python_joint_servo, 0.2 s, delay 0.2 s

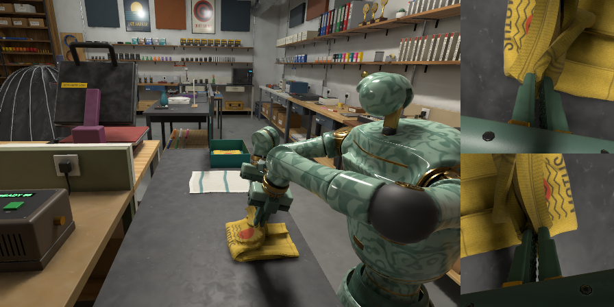R joints 85 23 -55 109 117 -131 31, 530 -54 919, 21 23 -95, 98 -2 21, 5. L joints 121 32 -99 109 -110 82 -40, 531 65 920, 20 -23 -95, -98 4 -22, 7. Torso joints 189. Base. Camera 696 712 1349, -11 -94 -32, -99 11 2
right.servo_j([1.488, 0.397, -0.968, 1.897, 2.048, -2.292, 0.546])
right.gripper.move(0.005)
left.servo_j([2.115, 0.561, -1.729, 1.898, -1.913, 1.432, -0.700])
left.gripper.move(0.007)
torso.move(0.189)
base.move(0.000, 0.000, 0.000)

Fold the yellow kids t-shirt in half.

right.servo_j([1.306, 0.416, -0.952, 2.104, 1.740, -2.263, 0.534])
right.gripper.move(0.000)
left.servo_j([2.077, 0.606, -1.796, 2.109, -2.214, 1.335, -0.445])
